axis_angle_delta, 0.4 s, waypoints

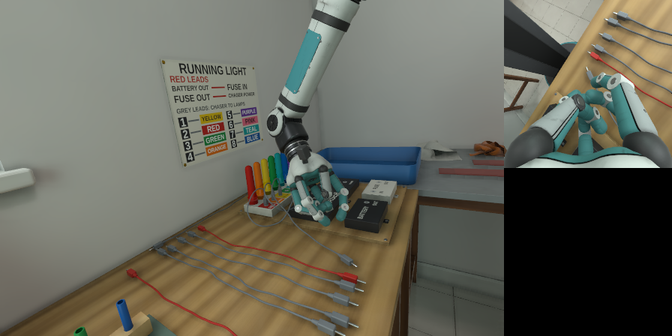R 468 44 78, -54 36 -76, 71 -29 -64, 19, tips 0 29 98, 20 -6 147, 11 -8 118, 0 -11 116, -19 -6 146. Base. Camera 308 489 319, 59 -77 -24, -80 -58 -13

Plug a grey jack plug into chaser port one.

position: -1.7 1.6 -4.6; rotation: -0.52 0.78 -0.33 6.8; gripper: 2.0; thumb: 0.0 -0.1 0.2; index: 0.0 0.0 0.0; middle: -0.5 -0.1 -0.1; ring: 0.9 -0.2 -1.2; little: 0.0 0.1 0.0
